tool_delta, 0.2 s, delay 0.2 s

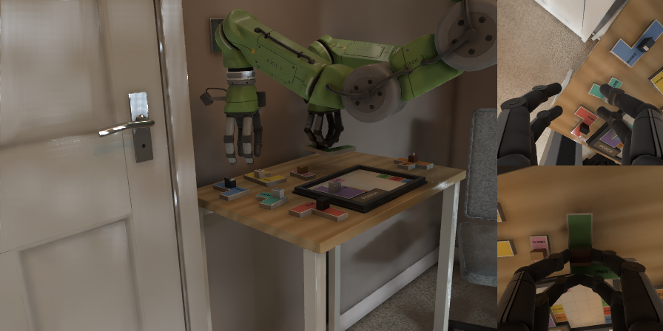R 205 278 1231, 0 100 0, 85 0 53, 19, tips 18 -16 145, 18 18 146, -18 4 140, -18 -6 141. L -18 225 923, 0 100 0, 24 0 97, 51, tips 18 34 147, 18 -33 146, -18 -33 146, -18 33 146. Base. Camera 1162, -1 26 97, 100 5 0

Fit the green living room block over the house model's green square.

R477514500500500576485t500534480i500451467m500468477r500532477 L500500500500500500499t500500500i500500500m500500500r500500500 B500500500
